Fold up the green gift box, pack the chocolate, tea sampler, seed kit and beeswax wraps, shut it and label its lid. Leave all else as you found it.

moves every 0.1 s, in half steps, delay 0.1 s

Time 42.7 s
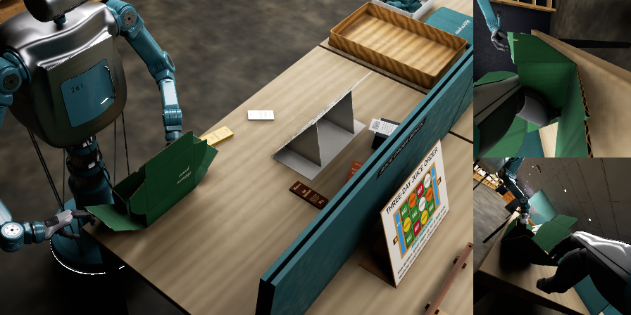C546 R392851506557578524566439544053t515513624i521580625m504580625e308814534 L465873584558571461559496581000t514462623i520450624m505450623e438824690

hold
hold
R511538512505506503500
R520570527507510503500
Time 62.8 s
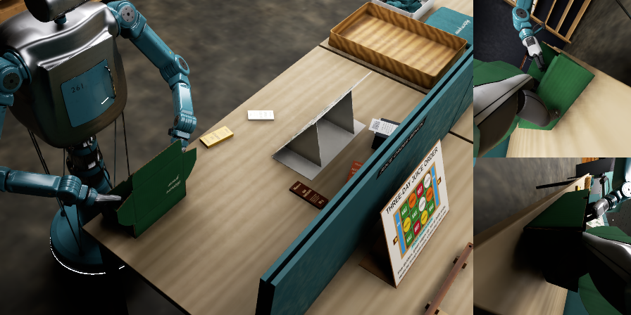C546 R418872527546574450570505572004t512537623i517555624m505556624e311817536 L456870574523593471562509578004t515461623i521443624m504442624e453818675

L493494497502490467500t502488495i500508497
L496498499498492468500t502488496i500507498m500504498
L498502498490494469500t502488496i500506498
L496506499484496471500t501489496
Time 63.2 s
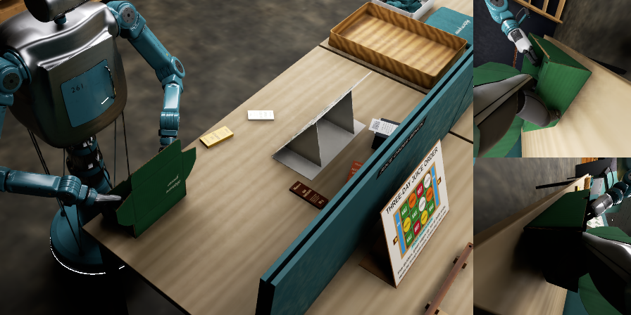C546 R418872527546574450570505572004t512537623i517555624m505556624e311817536 L456869574546584471557496582005t515463623i521443624m504442624e447822677

L496508501482498471500t501488496i499507498m501505498
L496512501482500473500i499506498
L498516500489500484500
L500520500m500503499
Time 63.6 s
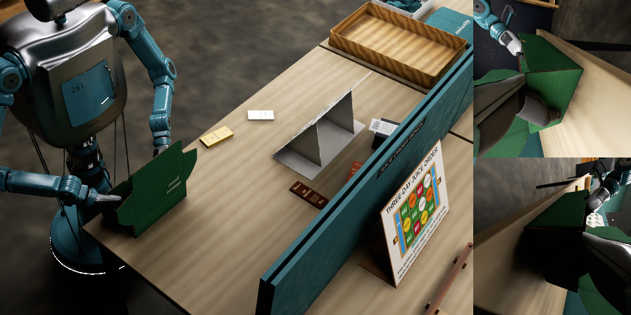C546 R418872527546574450570505571004t512537623i517555624m505556624e311817536 L456871574560571463556496583005t514464624i521444624m505443623e439826681

Rt502528487i503481491m499494497 L500522500
L500524500i500504499
L500524502t503486496i500505499m500501500
Ri501483492m501494498
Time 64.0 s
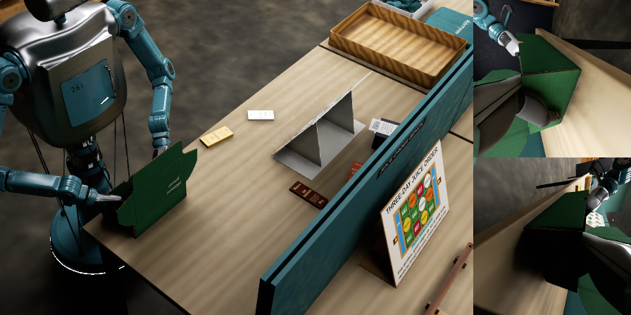C546 R418872527546574450570505571004t513537623i519555624m503556624e312817536 L456871573560571463556497583005t513464624i521445624m504443623e439826681

hold
hold
Ri499484493m500494497
L500524502t503488496i500503499
L500526502t503490497i500501499m499500500
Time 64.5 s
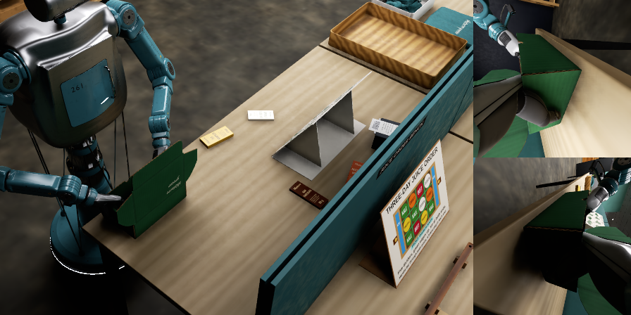C546 R418872527546573450570505571004t513537623i519555624m504556624e311817536 L456871573559572463556497583005t513464624i521445624m504443624e439826681

Ri501482491 L502528502t503492498
L502528502t503493498i500499500m500499501
Lt503493498
Ri500484492 L503526504t503494498
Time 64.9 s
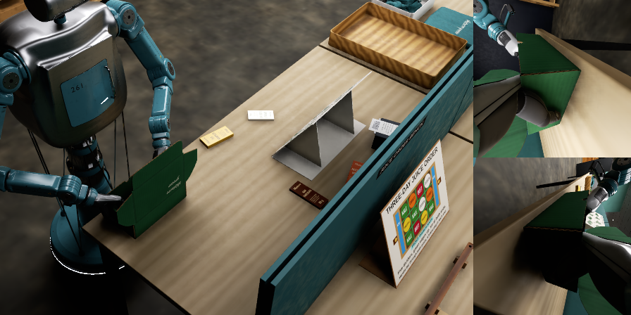C546 R418872527546573450570505571004t513537623i520555624m504556624e311817536 L456872573559572464556497583007t512465624i521444624m504442625e439826680

L503526504m500499500
Lt503494499
R502504500t500522491i503485493m500496498 Lt503491498i500501500m500500499
R500502500t500508498i502494498m500499500 L503520504501500496500t505482494i500507497m500504498
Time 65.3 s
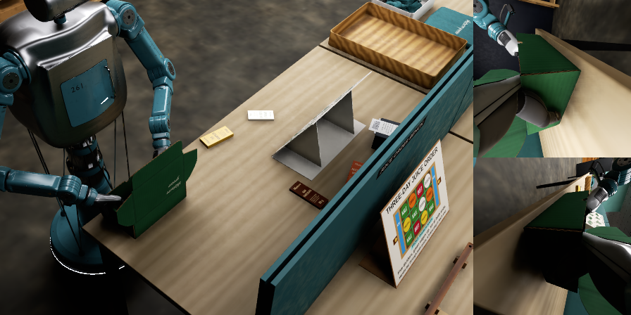C546 R418872527545574450570505571004t512537623i518555624m504556624e311817536 L456872573558572464556497583008t512465624i521444624m504442624e440825680

R500502502t500499500i500501500m500501500 L503512504502500498500t506472488i499514494m500507497
R498500502t500499500 L502506502500500498500t506470486i499515493m500508497
R498494500500498500500t500499499i499502500m500502500 L504500499500500498500i499516493
R500470498511490502500t500499499i499503500m500503500
